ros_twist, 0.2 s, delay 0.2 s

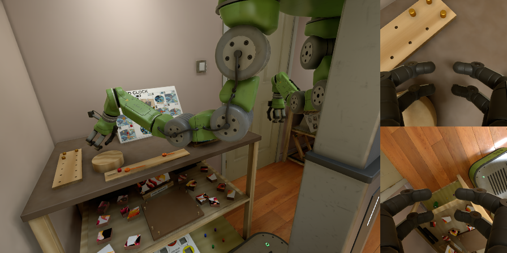R 369 -415 848, 0 0 -100, -86 51 0, 30, tips 18 -23 131, 18 23 131, -18 23 131, -18 -23 131. L 586 545 893, 38 39 -84, 73 -69 0, 23, tips 19 20 131, 18 -19 130, -18 -19 130, -18 20 130. Base. Camera -230 537 1211, 81 -47 -34, -51 -86 -5

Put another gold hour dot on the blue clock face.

right_twist: {linear: {x: 0.000, y: 0.002, z: 0.001}, angular: {x: 0.00, y: 0.00, z: 0.00}}
right_gripper: {position: 0.030}
right_thumb: {thumb_x: 0.000, thumb_y: 0.000, thumb_z: 0.000}
right_index: {index_x: 0.000, index_y: 0.000, index_z: 0.000}
right_middle: {middle_x: 0.000, middle_y: 0.000, middle_z: 0.000}
right_ring: {ring_x: 0.000, ring_y: 0.000, ring_z: 0.000}
left_twist: {linear: {x: 0.078, y: 0.216, z: 0.026}, angular: {x: 0.10, y: -0.09, z: 0.00}}
left_gripper: {position: 0.023}
left_thumb: {thumb_x: 0.000, thumb_y: 0.000, thumb_z: 0.000}
left_index: {index_x: 0.000, index_y: 0.000, index_z: 0.000}
left_middle: {middle_x: 0.000, middle_y: 0.000, middle_z: 0.000}
left_ring: {ring_x: 0.000, ring_y: 0.000, ring_z: 0.000}
cmd_vel: {linear: {x: 0.000, y: 0.000}, angular: {z: 0.00}}
